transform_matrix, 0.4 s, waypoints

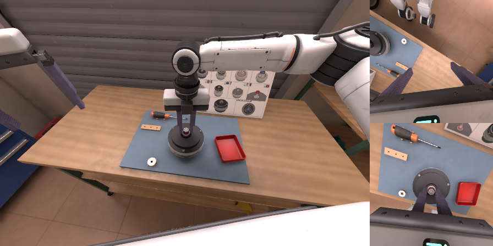R 436 -57 137, 0 0 -100, -11 -99 0, 28. L 420 300 289, 0 0 -100, -40 92 0, 128. Base. Head -8 49. Camera 147 -11 509, 65 -9 -75, -14 -99 0
right matrix: 0.994 -0.114 0.000 0.436 -0.114 -0.994 0.000 -0.057 0.000 0.000 -1.000 0.137; gripper: 0.028
left matrix: -0.916 -0.402 0.003 0.420 -0.402 0.916 0.000 0.300 -0.002 -0.001 -1.000 0.289; gripper: 0.128
base: 0.000 0.000 0.000
head: -0.143 0.855

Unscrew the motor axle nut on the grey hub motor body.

right matrix: 0.504 -0.864 0.004 0.436 -0.864 -0.504 0.004 -0.057 -0.002 -0.005 -1.000 0.138
